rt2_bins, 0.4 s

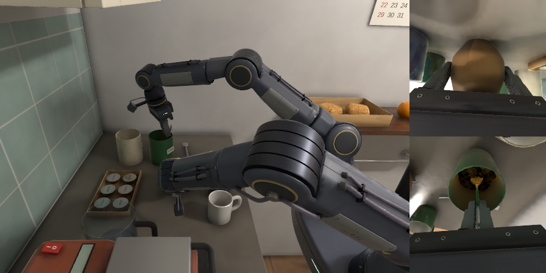R 578 -408 115, -21 -11 -97, 49 -87 0, 7. L 521 -215 50, 0 -76 -65, 100 0 0, 90. Camera 479 435 563, -5 -88 -48, -100 3 3

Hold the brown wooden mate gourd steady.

0 129 128 122 141 107 127 254 128 128 128 128 128 128 64
